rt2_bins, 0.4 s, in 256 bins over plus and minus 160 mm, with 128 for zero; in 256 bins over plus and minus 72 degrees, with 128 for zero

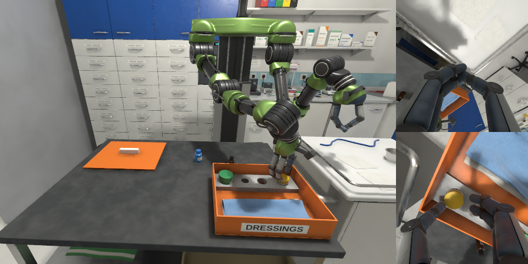R 683 72 946, -2 4 -100, 61 -79 -4, 44, tips 0 -39 146, 12 21 146, -12 21 146. L 588 311 1082, 22 4 -98, 75 64 19, 0, tips 0 0 140, 12 0 144, -12 4 142. Base. Camera 1203 -208 1318, -92 -2 -39, -3 100 1

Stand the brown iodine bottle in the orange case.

0 128 128 148 128 128 128 158 128 125 127 128 128 128 128 128 128 128 128 128 128 128 128 255 128 128 128 128 128 128 128 128 128 128 128 128
